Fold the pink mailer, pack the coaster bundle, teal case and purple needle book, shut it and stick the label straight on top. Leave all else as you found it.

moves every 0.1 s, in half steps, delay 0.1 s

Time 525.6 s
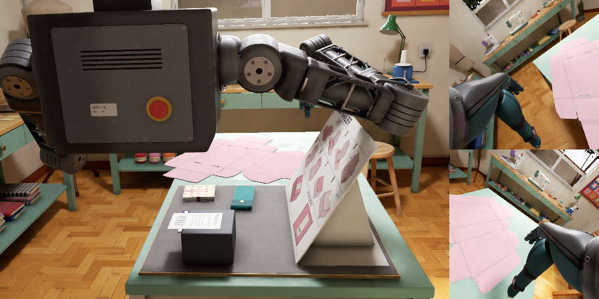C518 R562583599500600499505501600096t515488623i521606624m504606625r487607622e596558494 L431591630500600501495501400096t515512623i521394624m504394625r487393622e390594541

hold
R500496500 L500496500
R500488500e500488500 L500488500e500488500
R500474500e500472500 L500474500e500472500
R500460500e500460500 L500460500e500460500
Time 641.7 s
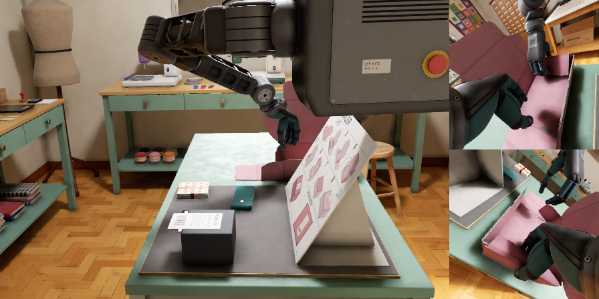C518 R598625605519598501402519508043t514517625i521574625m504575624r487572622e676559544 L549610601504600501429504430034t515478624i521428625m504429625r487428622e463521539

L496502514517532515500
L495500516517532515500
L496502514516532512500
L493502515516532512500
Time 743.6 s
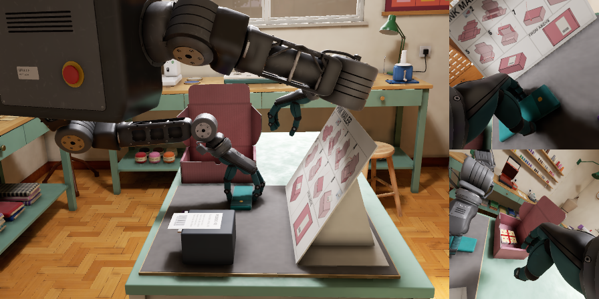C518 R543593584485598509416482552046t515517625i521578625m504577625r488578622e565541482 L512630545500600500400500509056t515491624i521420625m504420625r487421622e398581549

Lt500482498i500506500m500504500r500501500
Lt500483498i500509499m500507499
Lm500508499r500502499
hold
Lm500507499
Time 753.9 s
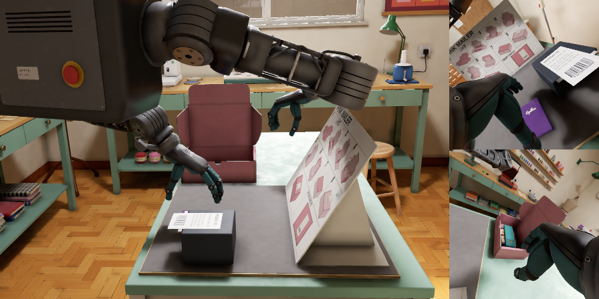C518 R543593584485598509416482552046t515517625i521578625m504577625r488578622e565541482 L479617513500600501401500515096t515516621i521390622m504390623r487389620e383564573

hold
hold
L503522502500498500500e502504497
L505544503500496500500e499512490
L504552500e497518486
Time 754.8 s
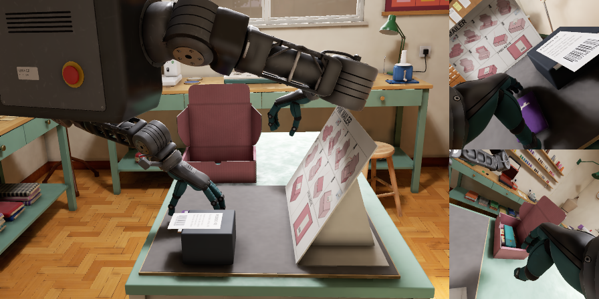C518 R543593584485598509416482552046t515517625i521578625m504577625r488578622e565541482 L480629513500600500401500513096t515516621i521390622m504390623r487389620e383567570

hold
L500500500
Lt500496502i500504502m500506502r500506502
Lt500489504i500510504m500512502r500512502
hold
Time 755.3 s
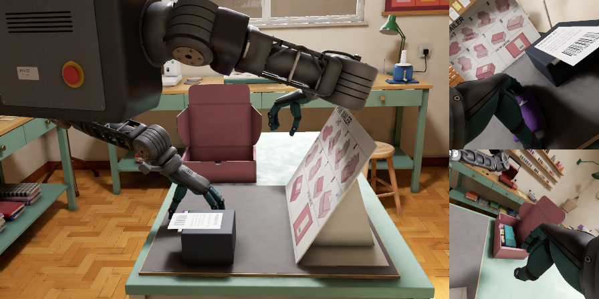C518 R543593584485598509416482552046t515517625i521578625m504577625r488578622e565541482 L480631513500600501401500512096t515516621i521391622m504390623r487390620e382569569

Lt500490502i500509502m500510501r500513501
Li500512501m500513501r500511500
Lt500502499i500508500m500507501r501500500
Lt500501500i500499501m500501501r500501500
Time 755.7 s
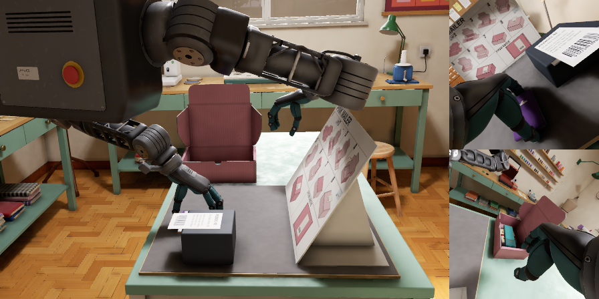C518 R543593584485598509416482552046t515517625i521578625m504577625r488578622e565541482 L480630513501600500401501513089t515506624i521404626m504401625r487404622e382568569

Lt500492502i500499501
Lt500485503i500503501m500499500r500502500
Lt500489502i500506501m500502500
Lt500486503i500512500m500508500r500503500
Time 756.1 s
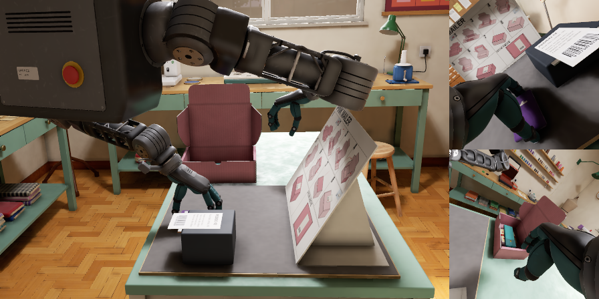C518 R543594584485598509416482552046t515517625i521578625m504577625r488578622e565541482 L480630513501600500401501513088t516506624i521403626m504403625r487404621e382568569

Lm500509500r500504501
Lm500508500
Li500509500m500505500
Lr500502500
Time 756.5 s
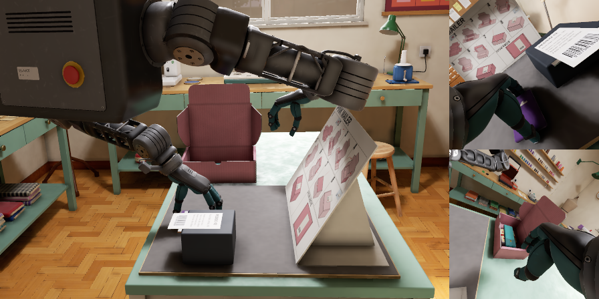C518 R543593584485598509416483552046t515517625i521578625m504577625r488578622e565541482 L480630513501600501401501513086t516507625i521406626m504405625r487405622e382568569

hold
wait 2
L497474501
L499444506
L506434532498498499500
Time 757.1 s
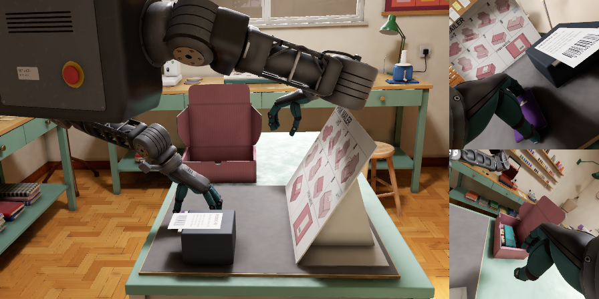C518 R543594584485598509416482552046t515517625i521578625m504577625r488578622e565541482 L480629513500600501401500513086t516507625i521406625m504405625r487405622e383568570

L513444562e494456536
L518454586500496500500e491448541
L521458600500494500500e489446538
L521460604
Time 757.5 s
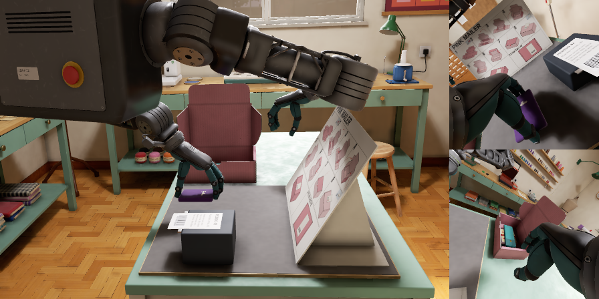C518 R543593584485598509416482552046t515517625i521578625m504577625r488578622e565542482 L482617524500600500401500511086t516507625i521406625m504405625r487405622e381560576

L521462604500496500500
L522466605500494500500
L522472605500492500500
L520484609500490500500
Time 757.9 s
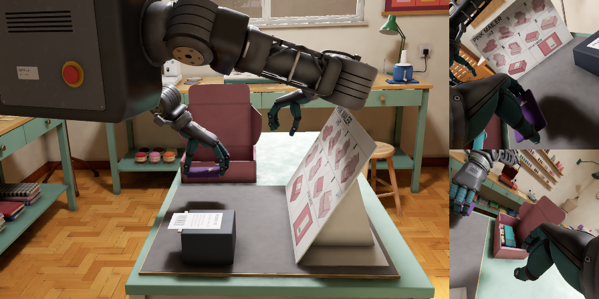C518 R543593584485598509416482552046t515517625i521578625m504577625r488578622e565541482 L486609546500600500400500507086t516507625i521406625m504405625r487405622e378550583

L522494610500490500500e499470513
L521500611500488500500
L521500611502488501500
L521502611500490500500t499486502
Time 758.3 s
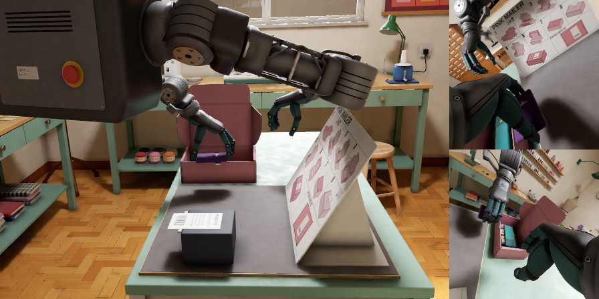C518 R543593584485598509416482552046t515517625i521578625m504577625r488578622e565541482 L490607569500600500400500500086t516507625i521406625m504405625r487405622e378544585

L520502609500490500500
L517510607
L510524595e520498498
L503552563
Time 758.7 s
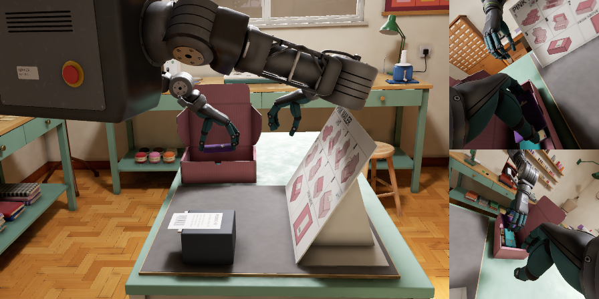C518 R543593584485598509416483552046t515517625i521578625m504577625r488578622e565541482 L494608592500600500400500493086t515507624i521406625m504405625r487405622e381542586

L500572526
L499576502
L499558497
L499532502
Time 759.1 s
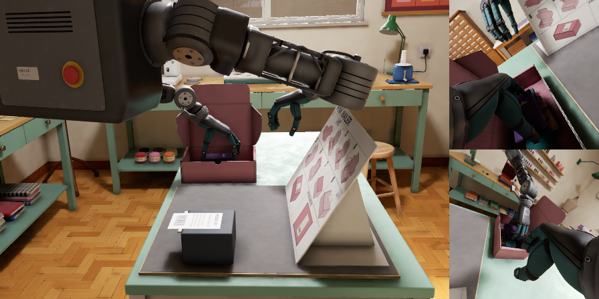C518 R543593584485598509416483552046t515517625i521578625m504577625r488578622e565541482 L494620600500600499400500493086t515507624i521406625m504405625r487405622e385547583

hold
hold
hold
Rt500505500i500495500m500495500r500495500 Lt500493502i500505501m500502501r500501500
Lt501500500i500501500m500501500r500500501
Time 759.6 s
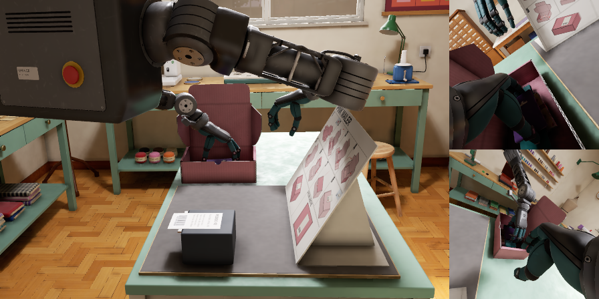C518 R543593584485598509416482552046t515517625i521578625m504577625r488578622e565541482 L494624600500600500400500493086t515507624i521406625m504406625r487405622e386549582

Rt500505500i500495500m500495500r500495500 Lt500502500i500498500m500498500r500498500
Rt500501500m500499500r500495500 Lt500503499i500495500m500495500r500495500
Rt500507498i500496499m500498499 Lt499507497i500487498m500486499r500488499
Rt500503500i500497500m500498500 Lt499508496m500485499r500489499
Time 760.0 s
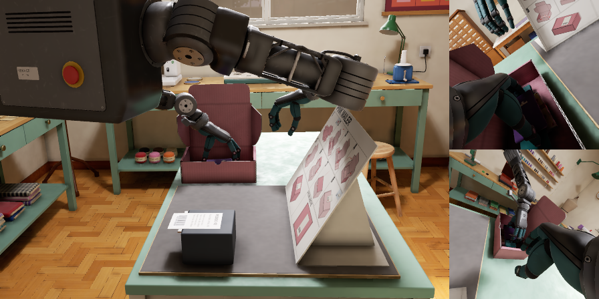C518 R543593584485598509416482552035t515522625i521572625m504572625r488572622e565541482 L494624600500600500400500493091t516510624i521404625m504404625r487403622e386549582

Rt501509498i500495499m500497499 L501500498t500503499m500486499
Rt501515496i499491498m500495499 Lt500499501i500499500
Rt500502500i500498500m500499500 Lm500501501
Rt499494502i500503501m500501501 Lm500504501
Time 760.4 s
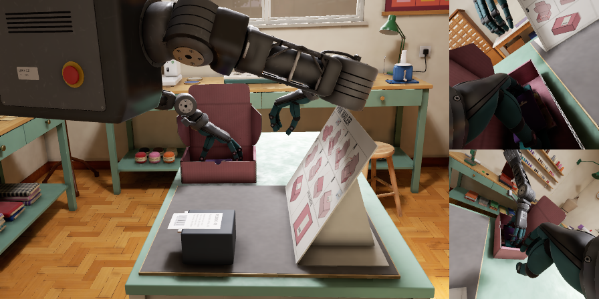C518 R543593584485598509416482552022t516531623i521566624m504569624r488570622e565541482 L494624600500600500400500493096t515516622i521393624m504388624r487393621e386549582

Lm500505501
hold
hold
hold
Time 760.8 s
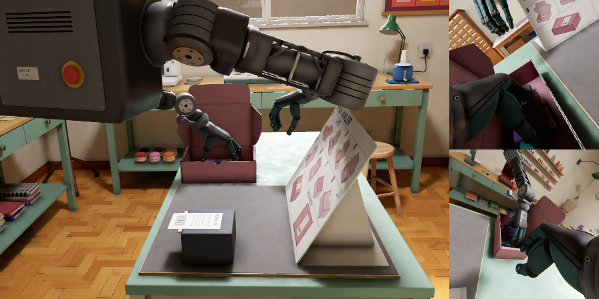C518 R543593584485598509416482552029t515525625i521569625m504569625r488570622e565541482 L494624600500600500400500493096t515513623i521394624m504392625r487392621e386549582

L500492500
L500480500
L500454500
L500424500500498500500e483460520
L496414495501492498500t500509495i500487493m500489493r500488493e475456522
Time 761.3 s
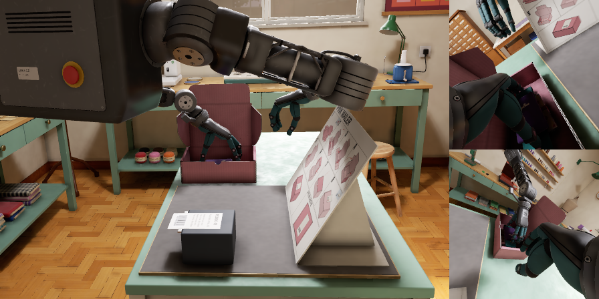C518 R543593584485598509416482552029t515525625i521569625m504569625r488570622e565541482 L494620600500600500400500493096t515513623i521394624m504393625r487392621e385547583

L489428484502480497500t500517490i500477483m500477483r500479485
L480448471502470497500t500521485i500479484r501482487
L477460465502464497500i500487488
R488504500498508499500 L479462466503462495500r500494495
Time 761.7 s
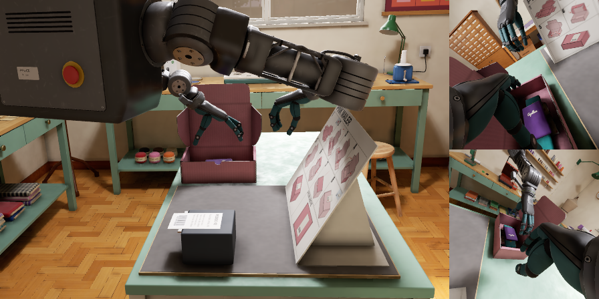C518 R543593584485598509416482552029t515525625i521569625m504569625r488570622e565541482 L492605597502600502402502481096t515529614i521375612m504374612r487375609e378540587

R469512500497522498500 L480464464501460494500t500503496
R452518498497534498500 L478464463501460494500
R446520500497538498500 L476466462503460495500t500501499
R446520500497538498500 L479462466504460493500
